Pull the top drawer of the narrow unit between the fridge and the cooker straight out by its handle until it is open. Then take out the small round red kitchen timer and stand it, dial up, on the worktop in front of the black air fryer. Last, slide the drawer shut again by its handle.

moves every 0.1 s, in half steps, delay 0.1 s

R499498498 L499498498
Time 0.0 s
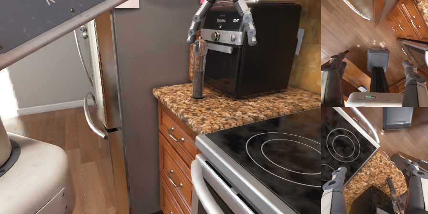C523 R538512390500600500408500540126t500425646i512574647m488574647e519461376 L419512446500600499592500461126t500575645i512426647m488426647e408461427

R499504498 L499504498
R499516498e500518500 L499516498e500520500
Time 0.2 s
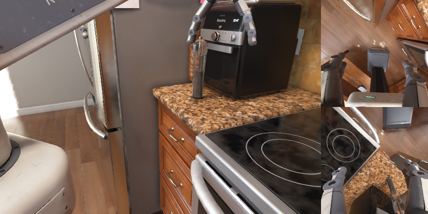C523 R538512390500600500408500540126t500425646i512574647m488574647e519461376 L419512446500600499592500461126t500575645i512426647m488426647e408461427

R497530499e500534500 L499530498e500534500
R497536499e500538500 L497536499e500538500
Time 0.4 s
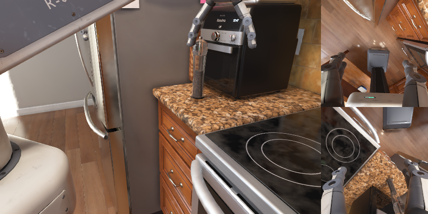C523 R538514390500600500408500540126t500425646i512574647m488574647e519462376 L419514446500600499592500461126t500575645i512426647m488426647e408462427

R497526499e500528500 L497526499e500530500
hold
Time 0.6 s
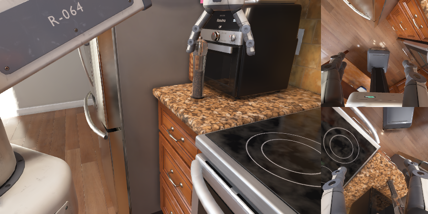C523 R538518391500600500408500540126t500425646i512574647m488574647e519466376 L419518446500600499592500461126t500575645i512426647m488426647e408467427

hold
L499496498
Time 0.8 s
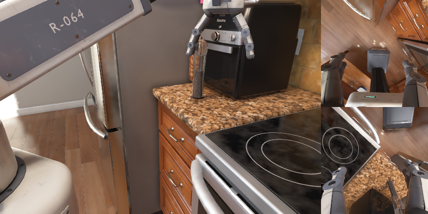C523 R537519390500600500408500540126t500425646i512574647m488574647e519468376 L419519446500600499592500461126t500575645i512426647m488426647e408469427

hold
hold
R499498498 L512520497500496493500t500495500i500505500m500505500
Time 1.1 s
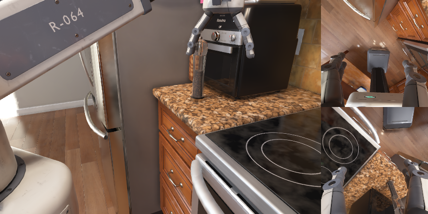C523 R537519390500600500408500540126t500425646i512574647m488574647e519468376 L419519446500600499592500461126t500575645i512426647m488426647e408468427

L527542494499492484500t500488500i500512500m500512500
L541564493499488477500t500488500i500512500m500512500
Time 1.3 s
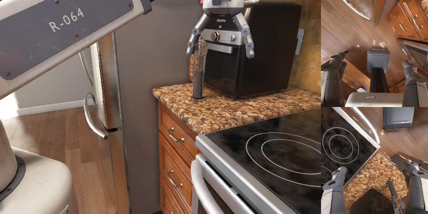C523 R537519390500600500408500540126t500425646i512574647m488574647e519468376 L420522446503600499593497462125t500572646i512429647m488429647e408472427

L551574493500486471500t500490500i500511500m500511500
L557582492501484468500t500493500i500511500m500511500
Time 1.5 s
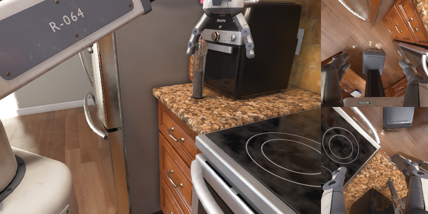C523 R538519390500600500408500540126t500425646i512574647m488574647e519468376 L424527446509600499593491465111t500565646i512437647m488437647e407475426

L558586491500484467500t500495500i500511500m500511500
L558588491501484466500t500495500i500511500m500511500
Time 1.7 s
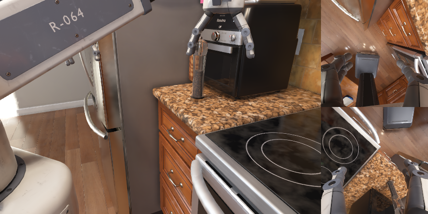C523 R538519390500600500408500540126t500425646i512574647m488574647e519468376 L432537445522597500594478472097t500559646i512445647m488445647e406488424

L558588491501484466500t500494500i500511500m500511500
L558588491501484466500t500492500i500511500m500511500
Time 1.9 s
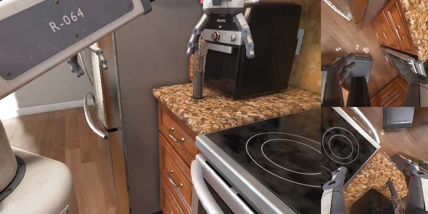C523 R538519390500600500408500540126t500425646i512574647m488574647e519468376 L437544445531595501592470476090t500557646i512449647m488449647e406492423

L559590492500484467500t500492500i500511500m500511500
L559590492500482467500t500491500i500512500m500512500
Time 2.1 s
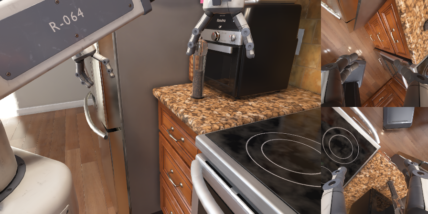C523 R538519390500600500408500540126t500425646i512574647m488574647e519468376 L445556444544590504589457482076t500551646i512458647m488458647e406507419

L558590491501482466500t500491500i500512500m500512500
L560590489501484466500t500491500i500505500m500505500
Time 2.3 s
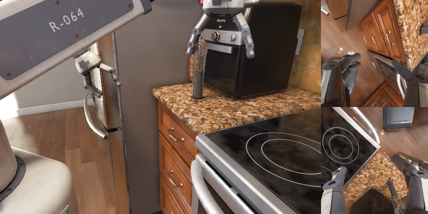C523 R538519390500600500408500540126t500425646i512574647m488574647e519468376 L451565443554584507584447488064t500546646i512464647m488464647e406517417

L560590489501484466500t500491500i500505500m500505500
L561590491500484467500t500489500
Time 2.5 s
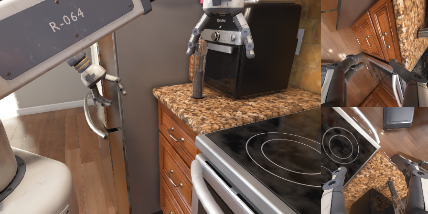C523 R538519390500600500408500540126t500425646i512574647m488574647e519468376 L456572443561579510579440491056t500542646i512468647m488468647e406522416

L560590489500484467500t500498499i500504499m500504499
L561590491501484466500t500490498i500510498m500510498
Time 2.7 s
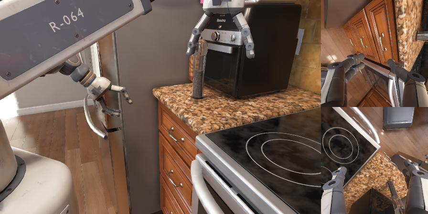C523 R538519390500600500408500540126t500425646i512574647m488574647e519468376 L464583442571569514570429497047t500535646i512470647m488470647e408539413

L565588493501482466500t500497499i500501499m500501499
L568584498500482467500t500490498i500505499m500505499
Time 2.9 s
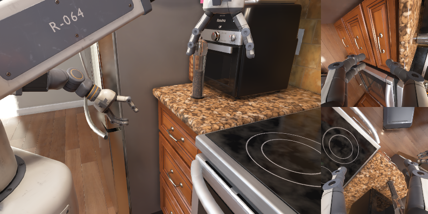C523 R538519390500600500408500540126t500425646i512574647m488574647e519468376 L469590441576562517563423500043t500534645i512473646m488473646e409545411

L574578504500484467500t500500501i500495501m500495501
L578568509500484467500i500496501m500496501
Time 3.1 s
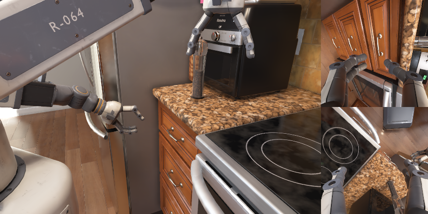C523 R538519390500600500408500540126t500425646i512574647m488574647e519468376 L477599442582553522554416504037t500529645i512475646m488475646e413556410

L578558513501484468500
L571542518500486474500
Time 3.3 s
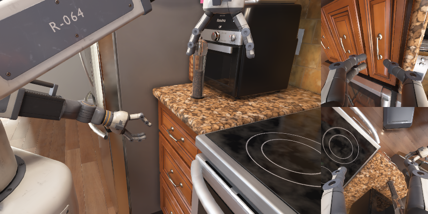C523 R538519390500600500408500540126t500425646i512574647m488574647e519468376 L485606443586543527543410506039t500529645i512473646m488473646e418568409

L563530519500488478500
L548516514500490481500
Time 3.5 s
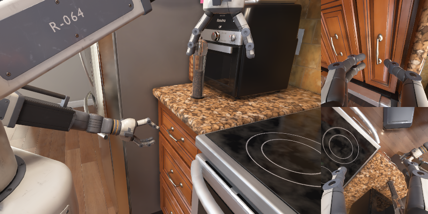C523 R538519390500600500408500540126t500425646i512574647m488574647e519468376 L492611445588535532534406508041t500530646i512471647m488471647e424577410

L534510509500494486500
L516502506500496493500
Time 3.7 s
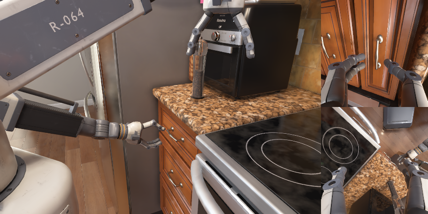C523 R538519390500600500408500540126t500425646i512574647m488574647e519468376 L498613447589529535527404509041t500530646i512471647m488471647e429582410

hold
hold
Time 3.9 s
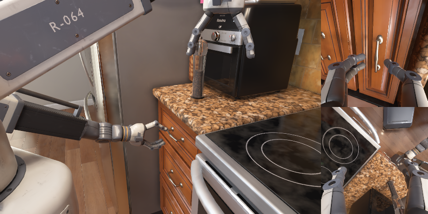C523 R538519390500600500408500540126t500425646i512574647m488574647e519468376 L500613448589526536524403509041t500530646i512471647m488471647e431584411

hold
hold
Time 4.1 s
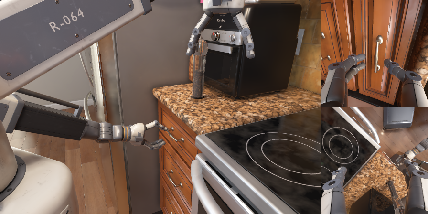C523 R538519390500600500408500540126t500425646i512574647m488574647e519468376 L500613448589526537524403510041t500530646i512471647m488471647e431584410

hold
L499494498
hold
L499494498
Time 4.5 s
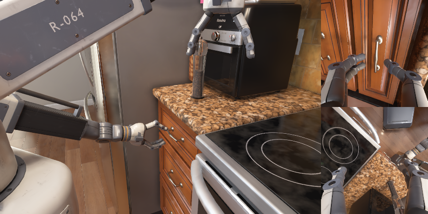C523 R538519390500600500408500540126t500425646i512574647m488574647e519468376 L500613448589526537524403510041t500530646i512471647m488471647e431584410

hold
hold
hold
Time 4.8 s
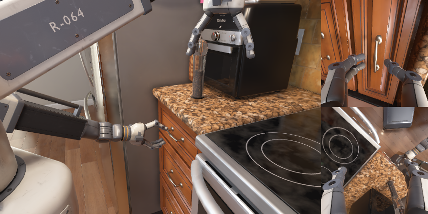C523 R538519390500600500408500540126t500425646i512574647m488574647e519468376 L500613448589526537524403510041t500530646i512471647m488471647e431584410

L517500508501500497500t500494500i500505500m500505500
L535504518501502494500
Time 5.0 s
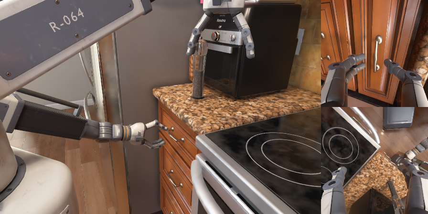C523 R538519390500600500408500540126t500425646i512574647m488574647e519468376 L500613448589526537524403510041t500530646i512471647m488471647e431584410

L543506522503502493500t500494500i500505500m500505500
L536506519t500494500i500505500m500505500
